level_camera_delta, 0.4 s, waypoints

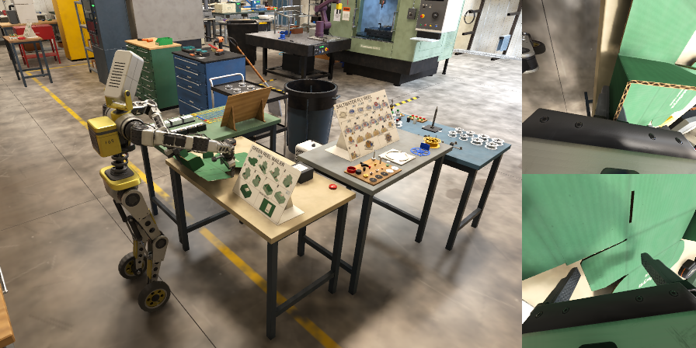R -211 1061 1995, -10 90 43, -56 -41 72, 110. L -505 1046 2061, 39 92 4, 76 -34 56, 3. Base. Camera 1120, 0 48 88, 100 0 0

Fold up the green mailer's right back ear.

R485498521500500500501 L501505500498501504497 B500500500
